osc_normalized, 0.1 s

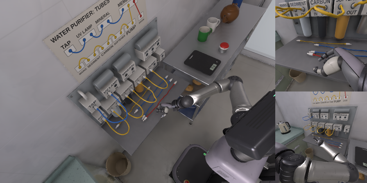R 456 -18 853, 5 75 -66, 99 -13 -8, 12, tips 12 22 104, 13 57 105, 5 37 62, -8 34 55. Base. Camera 211 270 1786, 43 -31 -85, -75 -65 -15

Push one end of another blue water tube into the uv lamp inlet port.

[0.132, 0.051, -0.024, -0.013, -0.010, 0.014, 0.72, 0.000, 0.000, 0.000, 0.000, 0.000, 0.000, 0.000, 0.000, 0.000, 0.000, 0.000, 0.000, 0.000, 0.000, 0.000]
